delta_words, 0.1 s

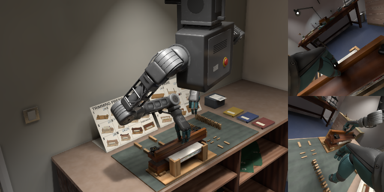R 281 884 1811, 0 100 0, -35 0 -94, 58, tips 15 10 124, 24 83 125, 7 83 125, -10 40 66. L 151 894 1470, -2 100 0, -58 -1 82, 12, tips 15 -35 126, 22 -62 127, 4 -62 126, -10 -40 66. Base. Camera 1059, -2 39 92, 100 6 0

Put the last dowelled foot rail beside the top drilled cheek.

R right 0 close 1t500500500i500501500m500500500r500500500 L down 8 tipnear 1 tipleft 1 close 12t502465485i499515495m501516493r500500499 B500500500
